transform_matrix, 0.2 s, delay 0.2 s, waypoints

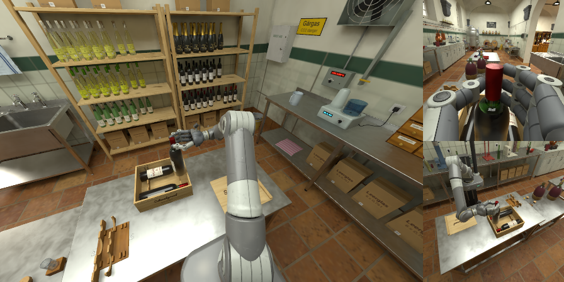R 667 65 360, 6 100 -1, 100 -6 -1, 23, tips 0 -24 175, 30 22 177, 0 22 178, -30 23 178. Base. Camera 19 122 891, 70 -31 -64, -41 -91 0
matrix: 0.012 0.998 0.058 0.667 0.008 -0.058 0.998 0.065 1.000 -0.012 -0.009 0.360; gripper: 0.023; thumb: 0.000 -0.024 0.175; index: 0.030 0.022 0.177; middle: 0.000 0.022 0.178; ring: -0.030 0.023 0.178
base: 0.000 0.000 0.000

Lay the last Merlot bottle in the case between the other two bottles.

matrix: -0.004 0.998 0.068 0.666 0.002 -0.068 0.998 0.064 1.000 0.004 -0.002 0.315; gripper: 0.008; thumb: 0.000 0.002 0.164; index: 0.030 0.009 0.173; middle: 0.000 0.008 0.173; ring: -0.030 0.009 0.173
base: 0.000 0.000 -0.001
